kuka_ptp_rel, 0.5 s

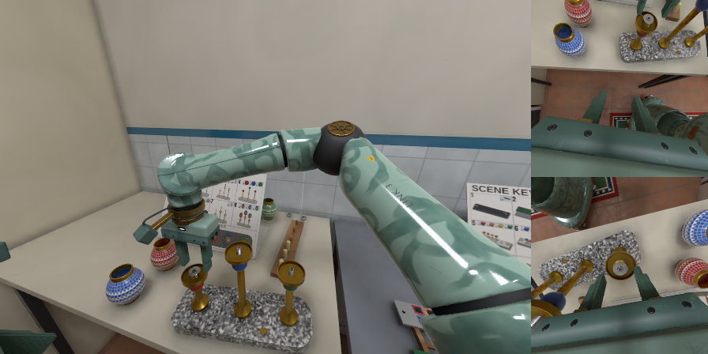R joints 134 22 -118 89 146 -91 135, 550 -110 158, -1 1 -100, 78 62 0, 49. L joints 88 43 -55 123 118 -105 -134, 484 98 180, 23 -45 -86, -89 -46 0, 45. Torso joints 208. Base. Head -36 20. Camera 202 -54 481, 76 -55 -34, -59 -81 0

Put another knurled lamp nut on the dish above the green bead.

R: PTP_REL {A1 0.06, A2 14.46, A3 -3.06, A4 -3.02, A5 1.90, A6 -2.41, A7 8.63}
L: PTP_REL {A1 -0.08, A2 0.03, A3 0.03, A4 -0.04, A5 -0.02, A6 0.03, A7 -0.11}
